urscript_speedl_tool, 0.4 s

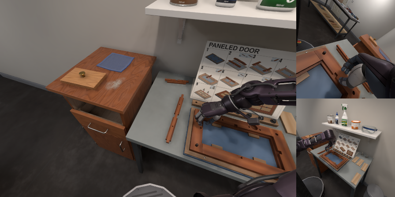R 234 447 264, -1 100 0, -99 -1 11, 16, tips 12 25 104, 20 53 105, 5 53 106, -8 34 55, -18 33 49. Base. Camera 514, 0 74 67, 100 0 0

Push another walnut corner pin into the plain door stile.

speedl(in_tool([-0.205, -0.070, 0.000, 0.02, -0.01, 0.68]), a=5)
rq_move(204)
set_thumb([0.000, 0.000, 0.000])
set_index([0.000, 0.000, 0.000])
set_middle([0.000, 0.000, 0.000])
set_ring([0.000, 0.000, 0.000])
set_little([0.000, 0.000, 0.000])
set_base([0.000, 0.000, 0.000])
